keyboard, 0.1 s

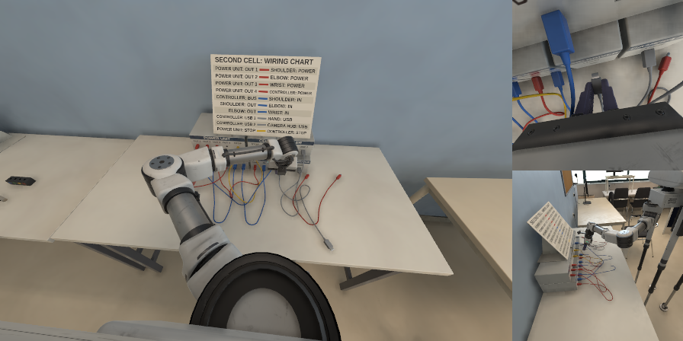R 107 584 507, 3 94 35, 100 0 -9, 16. Base. Head 5 49. Camera 633, 0 75 66, 100 0 0

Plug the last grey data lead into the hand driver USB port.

> f1 w1 x16
